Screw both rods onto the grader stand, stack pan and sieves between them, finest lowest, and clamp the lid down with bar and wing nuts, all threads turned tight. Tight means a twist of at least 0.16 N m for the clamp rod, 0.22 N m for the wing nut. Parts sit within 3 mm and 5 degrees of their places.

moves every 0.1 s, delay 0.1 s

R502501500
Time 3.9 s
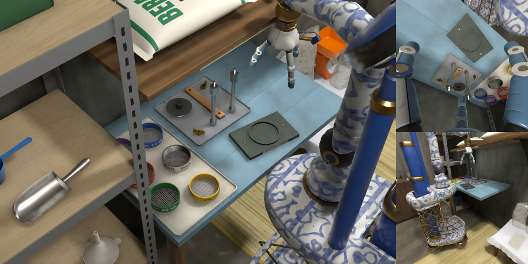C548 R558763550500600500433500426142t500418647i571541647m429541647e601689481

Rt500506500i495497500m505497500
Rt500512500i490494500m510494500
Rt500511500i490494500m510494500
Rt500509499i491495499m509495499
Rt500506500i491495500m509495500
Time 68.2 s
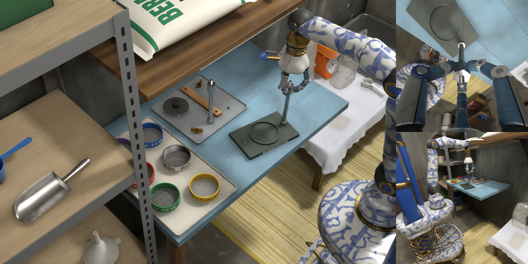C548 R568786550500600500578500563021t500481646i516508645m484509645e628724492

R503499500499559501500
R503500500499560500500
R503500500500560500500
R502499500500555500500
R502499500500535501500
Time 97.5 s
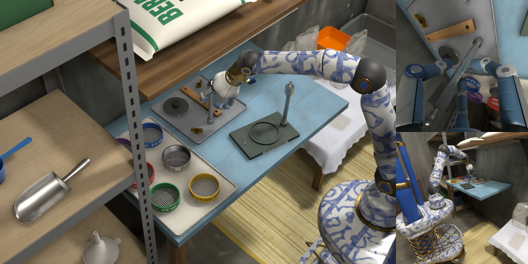C548 R508803554460587529484524404039t500472646i524514646m476514647e611733506

Rt500504500i496498500
Rt500504500i496498500m504498500
Rt500504500i496498500m504498500
Rt500504500i496498500m504498500
Rt500504500i496498500m504498500
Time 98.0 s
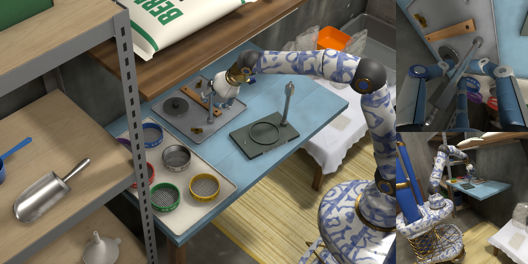C548 R508803554460587529484524404027t500479646i519511646m482511646e611733506

Rt500504500i496498500m504498500
Rt500504500i496498500m504498500
Rt500504500i496498500m504497500
Rt500504500i496498500m504497500
Rt500504500i496497500m504497500
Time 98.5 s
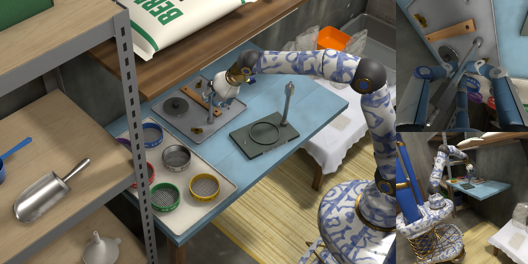C548 R508803554460587529484524404015t500484646i513508646m487508647e611733506

Rt500499500i496497500m500500499
Rt500503498i496498498m505497497
R502501501t500511494i488493492m514492491
Rt500515492i484491489m519489489
Rt500514493m517490490
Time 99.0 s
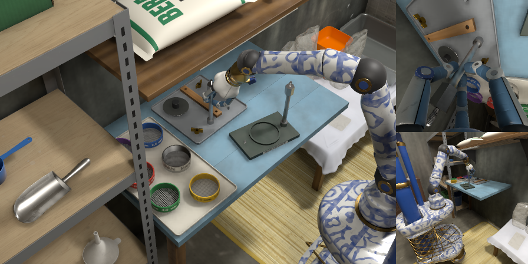C548 R508803555460587529484524404010t500486646i510506646m489507646e611733506

hold
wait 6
R502499500
R502497500
R502494500501500501500
R504491499502501502500
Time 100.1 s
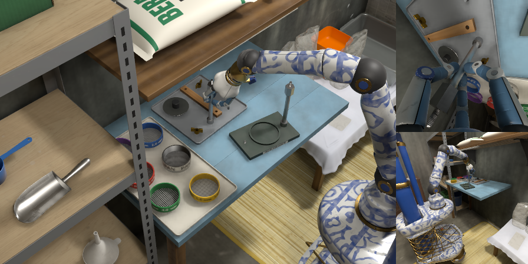C548 R508802554460587529484524404010t500486646i510506646m489507646e611732506

R506489498503501504500t500513494m516489490
R507490497504500505500
R508494496504500505500
R506497497
hold
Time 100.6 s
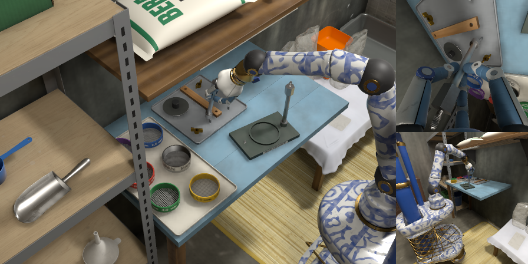C548 R510798553454582534481529406009t500486646i509506645m489507646e616729501

Rt500515492i484491489m518487488
Rt500517491i482489487m520485486
R504499499500499500500t500518490i480488486m522484484
R511497493499495499500
R520494484498491496500
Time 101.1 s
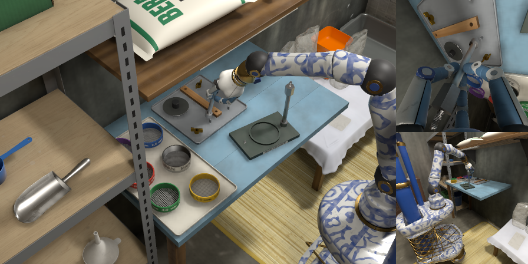C548 R511797553454582534482529406008t500487646i509505645m489507646e617729500

R532493474497486494500i480489486
R540494467496481492500
R544494464496477492500
R543496465496475492500
R535498472497479494500
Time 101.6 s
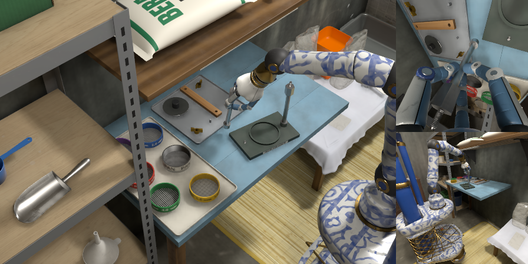C548 R528794537456588515515524404008t500487646i509505645m489506646e631724489

R526500482497485496500
R515501491498491498500
R507500497
hold
hold
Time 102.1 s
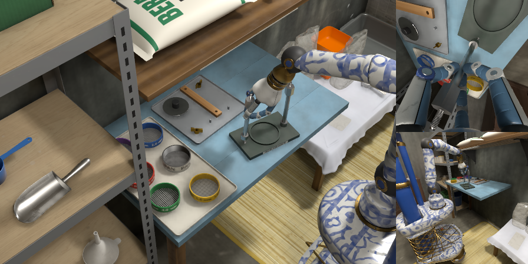C548 R536794529458591505534521408008t500487646i509505645m489506646e634723485

R503501500t500519489i481489486m521483484
R503503500500500499500
R503505499500500498500
R502506499499500497500
R503506500
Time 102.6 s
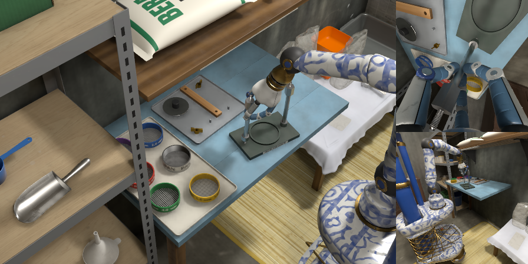C548 R536796529460592504535519408008t500487646i509505645m489506646e633723486

R503506500
R503506500
R502506500
R502505500
R503505500
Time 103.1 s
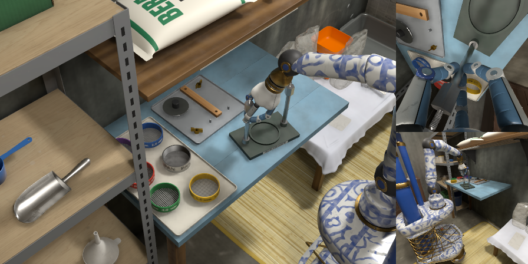C548 R536798529461592504535519408008t500487646i509505645m489506646e633723486

R502500500
Ri482489488
R502500501
hold
hold
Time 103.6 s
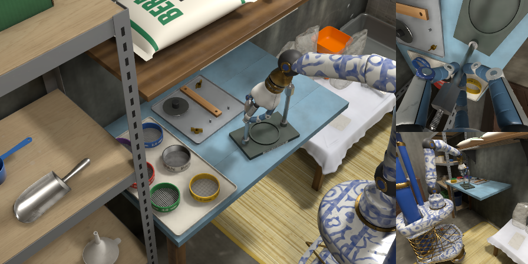C548 R536798529461592504535519408008t500487646i508505645m489506646e633723487

hold
R503500500
R503499500
R503498500
R502496500
R502496500
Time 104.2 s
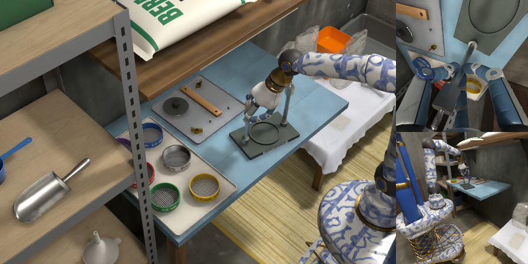C548 R537797529461592504535519408008t500487646i508505645m489506646e633723486

R503496500
R503496501
R503496501
R502496500
R502497500t499519489i483489488m522483483
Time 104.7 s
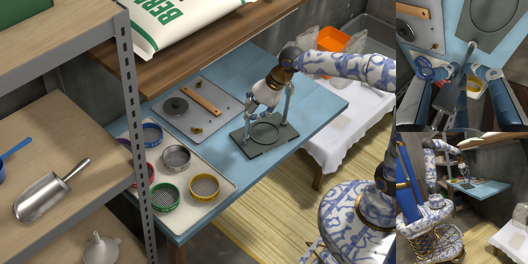C548 R537795529461592504535519408008t500487646i508505645m489506646e633723486

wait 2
R503500500
hold
R502501500
R502503501501499499500
R502505501t499519489i484489489
R502506500
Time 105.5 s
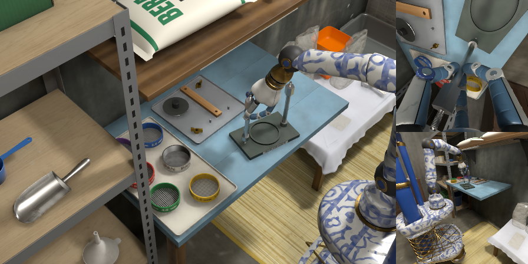C548 R536795529462592504536519409008t500487646i508505645m489506646e633723486

R502506500t499519489
R502506501t499519489i484490489m522483482
R503506501t499519489
R503505500t499519489
R503505500t499519489
